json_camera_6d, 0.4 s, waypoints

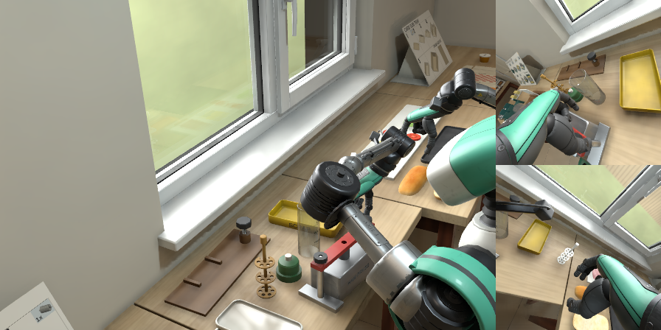R 462 -49 1485, 7 89 44, -69 -28 67, 44, tips 15 18 124, 23 76 125, 6 77 125, -10 40 66, -22 39 60. L 267 125 1395, 6 89 45, 98 -13 12, 40, tips 15 -9 124, 15 -84 125, 7 -44 74, -10 -40 66, -21 -39 59. Base. Camera 897, -6 -89 -46
{"right": {"position": [0.462, -0.049, 1.485], "rotation": [-0.719, 0.350, -0.600, -0.692, -0.279, 0.666], "gripper": 0.044, "thumb": [0.015, 0.018, 0.124], "index": [0.023, 0.076, 0.125], "middle": [0.006, 0.077, 0.125], "ring": [-0.010, 0.040, 0.066], "little": [-0.022, 0.039, 0.060]}, "left": {"position": [0.267, 0.125, 1.395], "rotation": [-0.163, -0.432, 0.887, 0.985, -0.130, 0.118], "gripper": 0.040, "thumb": [0.015, -0.009, 0.124], "index": [0.015, -0.084, 0.125], "middle": [0.007, -0.044, 0.074], "ring": [-0.010, -0.040, 0.066], "little": [-0.021, -0.039, 0.059]}, "base": [0.000, 0.000, 0.000]}

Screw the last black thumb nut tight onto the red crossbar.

{"right": {"position": [0.462, -0.049, 1.485], "rotation": [-0.719, 0.350, -0.600, -0.692, -0.279, 0.666], "gripper": 0.043, "thumb": [0.015, 0.018, 0.124], "index": [0.024, 0.075, 0.125], "middle": [0.006, 0.076, 0.125], "ring": [-0.010, 0.040, 0.066], "little": [-0.021, 0.039, 0.059]}, "left": {"position": [0.276, 0.109, 1.376], "rotation": [-0.163, -0.432, 0.887, 0.985, -0.130, 0.117], "gripper": 0.039, "thumb": [0.015, -0.009, 0.124], "index": [0.015, -0.084, 0.125], "middle": [0.007, -0.043, 0.073], "ring": [-0.010, -0.041, 0.065], "little": [-0.021, -0.039, 0.060]}, "base": [0.000, 0.000, 0.000]}
